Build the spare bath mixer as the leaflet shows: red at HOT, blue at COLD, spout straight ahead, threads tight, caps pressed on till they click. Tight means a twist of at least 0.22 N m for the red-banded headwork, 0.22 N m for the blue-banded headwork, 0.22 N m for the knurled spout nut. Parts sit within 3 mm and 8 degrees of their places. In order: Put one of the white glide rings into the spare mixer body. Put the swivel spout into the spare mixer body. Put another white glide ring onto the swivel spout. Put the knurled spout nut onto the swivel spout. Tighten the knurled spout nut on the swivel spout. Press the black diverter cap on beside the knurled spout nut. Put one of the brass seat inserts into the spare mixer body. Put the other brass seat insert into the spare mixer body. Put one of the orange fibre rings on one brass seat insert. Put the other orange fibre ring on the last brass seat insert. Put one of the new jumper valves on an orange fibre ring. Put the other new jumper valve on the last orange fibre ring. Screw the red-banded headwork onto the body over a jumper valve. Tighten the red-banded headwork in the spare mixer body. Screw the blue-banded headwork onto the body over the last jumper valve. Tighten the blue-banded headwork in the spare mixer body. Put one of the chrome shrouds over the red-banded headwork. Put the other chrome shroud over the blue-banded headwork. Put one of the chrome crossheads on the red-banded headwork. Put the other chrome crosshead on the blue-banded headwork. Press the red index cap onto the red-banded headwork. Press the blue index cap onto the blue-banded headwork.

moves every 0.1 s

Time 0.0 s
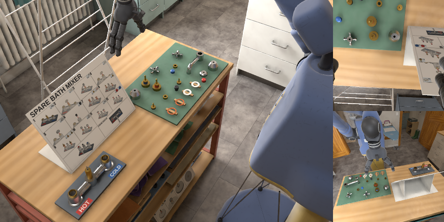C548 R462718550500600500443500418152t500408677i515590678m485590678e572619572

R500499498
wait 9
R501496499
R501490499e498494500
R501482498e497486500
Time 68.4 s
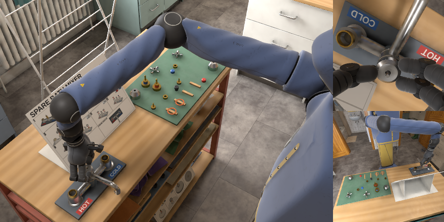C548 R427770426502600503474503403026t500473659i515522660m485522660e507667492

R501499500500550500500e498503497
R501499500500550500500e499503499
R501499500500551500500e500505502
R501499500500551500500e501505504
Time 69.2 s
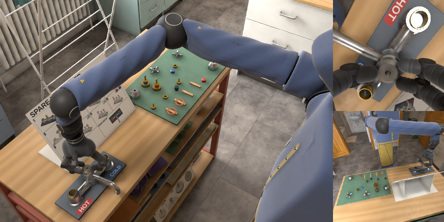C548 R427770426503600498401504515026t500473659i515522660m485522660e507670494

R501499499500536500500
R501499499500517500500
hold
hold
hold
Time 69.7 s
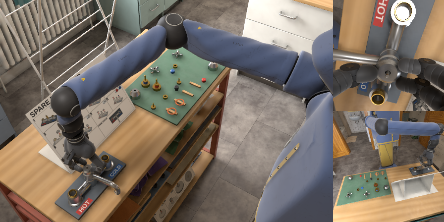C548 R427770426503600497408504538026t500473659i515522660m485522660e508671496

hold
R502499498
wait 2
Rt500512494i500488494m500490495e499497497
R502498498t500504499i500496499m500497499e499491495
Rt500499500i500501500m500501500e500489496
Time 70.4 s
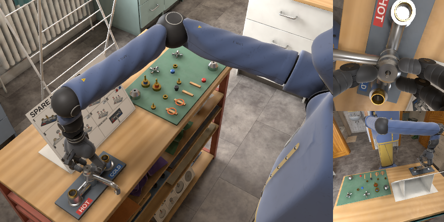C548 R427770426503600497408504538026t500474659i515523660m485522661e508669495

Rt500497500i500502500m500502500
R501498498t500496500i500504500m500504500e500491496
R501496499t500495500i500505500m500505500e500488495
R500489499t500494500i500508500m500510500e501480493
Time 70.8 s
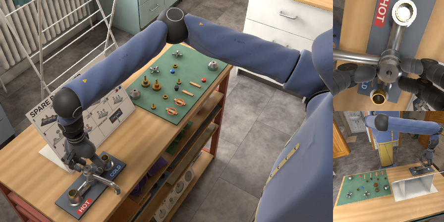C548 R427769426503600497407504538034t500470659i515526661m485526661e508664494

R500484499m500507500e502475492
R500481499m500504499e503472491
R501483499e504475493
R501489499e502485494
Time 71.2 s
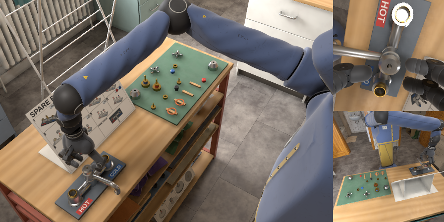C548 R427763426503600497407504538045t500465659i515532661m485532660e510653492

Rt500501500
hold
hold
R501499499
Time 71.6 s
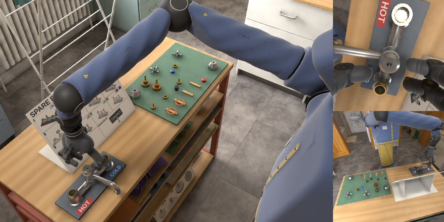C548 R427762426503600497407504538044t500466659i515533661m485532660e510651491

Rt500493507i500507506m500507507
Rt500478517i500525516m500525517
Rt500458519i500544518m500544518
Rt500453510i500547510m500547510
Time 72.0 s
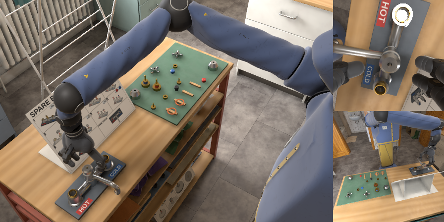C548 R427762426503600497407504538093t500443676i515559677m485558677e510651492

Rt500471502
Rt500483497i500514498m500514498
Rm500504499
hold
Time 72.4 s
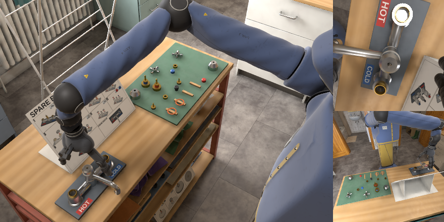C548 R427762426503600497407504538152t500410677i515590678m485590678e510651491

Rt500504500i500496500m500496500
R501499499500495500500t500512500i500488500m500488500
R501499499500488500500t500512500i500488500m500489500
R500499499500478500500t500510499i500489499m500490499
